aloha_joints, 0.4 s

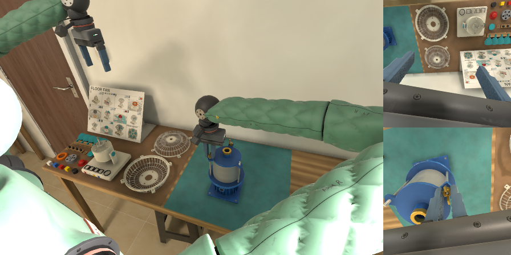R joints 104 36 -106 123 -85 77 -108, 611 -49 1001, 0 0 -100, -22 98 0, 14. L joints 138 69 -102 124 123 -107 54, 516 350 1334, 0 0 -100, 8 100 0, 110. Torso joints 666. Base. Camera 108 -363 1571, 64 49 -59, 56 -82 -8
[2.408, 1.198, -1.784, 2.163, 2.141, -1.862, 0.942, 1.00, 1.822, 0.635, -1.856, 2.145, -1.480, 1.343, -1.887, 0.13, 0.666, 0.000, 0.000, 0.000]

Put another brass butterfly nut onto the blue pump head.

[2.408, 1.197, -1.784, 2.163, 2.141, -1.862, 0.943, 1.00, 1.816, 0.636, -1.858, 2.145, -1.487, 1.341, -1.887, 0.25, 0.666, 0.000, 0.000, 0.000]
